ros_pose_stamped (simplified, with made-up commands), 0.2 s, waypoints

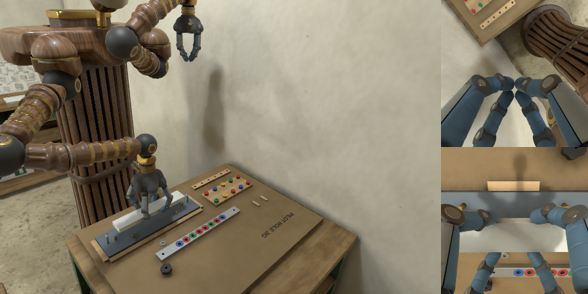R 458 -185 113, 0 0 -100, 84 55 0, 76, tips 0 -48 179, 47 -1 178, -2 47 178, -49 1 178. L 289 252 622, 0 0 -100, 0 -100 0, 10, tips 0 14 179, 14 0 178, 0 -15 179, -14 0 178. Base. Camera 1169 -782 867, -49 74 -46, 82 57 4
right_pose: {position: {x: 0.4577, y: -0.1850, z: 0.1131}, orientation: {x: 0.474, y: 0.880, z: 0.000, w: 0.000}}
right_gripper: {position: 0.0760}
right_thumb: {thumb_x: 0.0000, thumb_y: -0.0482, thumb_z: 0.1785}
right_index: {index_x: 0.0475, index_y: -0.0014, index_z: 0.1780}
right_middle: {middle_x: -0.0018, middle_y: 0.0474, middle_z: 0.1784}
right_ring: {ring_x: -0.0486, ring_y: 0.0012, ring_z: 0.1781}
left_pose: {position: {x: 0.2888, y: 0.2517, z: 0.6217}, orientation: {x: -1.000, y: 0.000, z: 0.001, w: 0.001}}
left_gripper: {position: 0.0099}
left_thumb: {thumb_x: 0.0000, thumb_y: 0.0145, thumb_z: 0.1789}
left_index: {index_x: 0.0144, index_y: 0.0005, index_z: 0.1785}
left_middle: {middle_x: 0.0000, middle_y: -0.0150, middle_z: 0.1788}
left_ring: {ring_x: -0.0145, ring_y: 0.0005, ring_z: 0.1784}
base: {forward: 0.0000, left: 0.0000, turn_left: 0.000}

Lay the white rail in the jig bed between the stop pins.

right_pose: {position: {x: 0.4577, y: -0.1856, z: 0.1070}, orientation: {x: 0.478, y: 0.878, z: 0.002, w: 0.003}}
right_gripper: {position: 0.0608}
right_thumb: {thumb_x: -0.0010, thumb_y: -0.0332, thumb_z: 0.1726}
right_index: {index_x: 0.0285, index_y: 0.0116, index_z: 0.1709}
right_middle: {middle_x: 0.0122, middle_y: 0.0274, middle_z: 0.1704}
right_ring: {ring_x: -0.0287, ring_y: -0.0118, ring_z: 0.1711}
left_pose: {position: {x: 0.2893, y: 0.2526, z: 0.6215}, orientation: {x: -1.000, y: 0.000, z: 0.001, w: 0.000}}
left_gripper: {position: 0.0098}
left_index: {index_x: 0.0147, index_y: 0.0004, index_z: 0.1786}
left_middle: {middle_x: 0.0000, middle_y: -0.0151, middle_z: 0.1788}
left_ring: {ring_x: -0.0148, ring_y: 0.0004, ring_z: 0.1786}
base: {forward: 0.0004, left: 0.0007, turn_left: 0.001}
